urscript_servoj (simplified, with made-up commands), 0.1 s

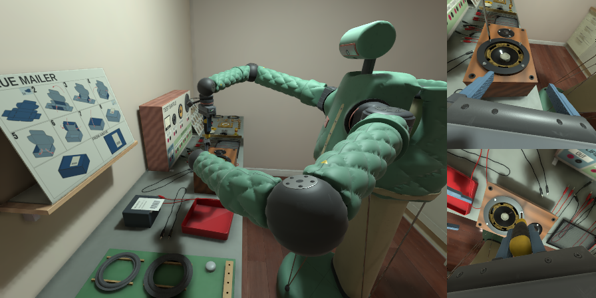R joints 106 37 -101 109 -79 85 -149, 724 -81 1104, 0 0 -100, 63 -78 0, 29. L joints 90 57 -106 116 -40 42 -75, 639 103 984, -18 -83 -53, -98 21 0, 110. Torso joints 690. Base. Camera 495 952 1443, 13 -91 -40, -99 -14 1
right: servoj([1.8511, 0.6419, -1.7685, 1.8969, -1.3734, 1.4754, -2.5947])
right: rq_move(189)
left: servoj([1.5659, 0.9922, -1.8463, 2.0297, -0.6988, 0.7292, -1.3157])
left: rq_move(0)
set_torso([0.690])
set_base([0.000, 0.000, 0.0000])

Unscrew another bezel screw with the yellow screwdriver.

right: servoj([1.8553, 0.6428, -1.7623, 1.8962, -1.3655, 1.4845, -2.5993])
right: rq_move(211)
left: servoj([1.5665, 0.9925, -1.8465, 2.0305, -0.6992, 0.7288, -1.3150])
set_base([0.000, 0.000, 0.0005])
